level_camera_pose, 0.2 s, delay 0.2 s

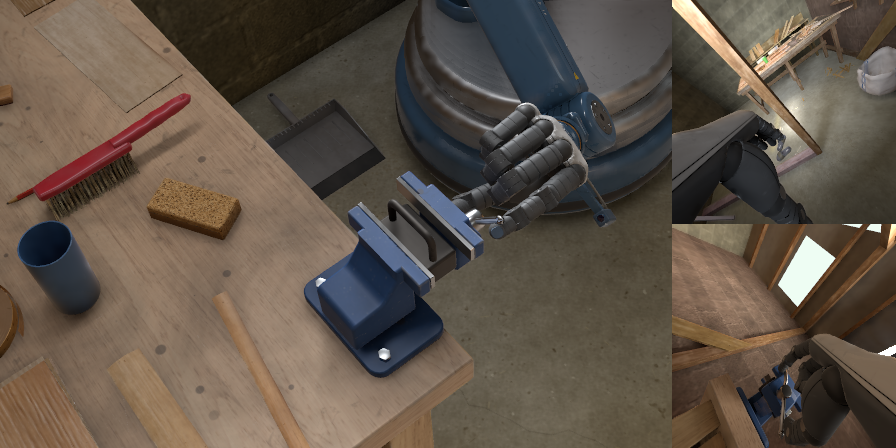R 52 882 619, -79 -3 -61, 32 -87 -37, 44, tips -6 27 171, 37 121 179, 9 62 105, -14 57 93, -30 55 85. L 509 711 1016, 0 100 0, -64 0 76, 136, tips 21 16 175, 30 -148 177, 6 -149 178, -18 -150 173, -40 -147 146. Camera 1654, -10 81 58, 99 12 0
R513721405421497439532413463044t500500500i500500500m500500500r500500500l500500500 L627678504500600500436500576136t500500500i500500500m500500500r500500500l500500500

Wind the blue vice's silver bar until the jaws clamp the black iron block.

R512720404420493440526407476085t525473502i463524492 L627678504500600500436500577136
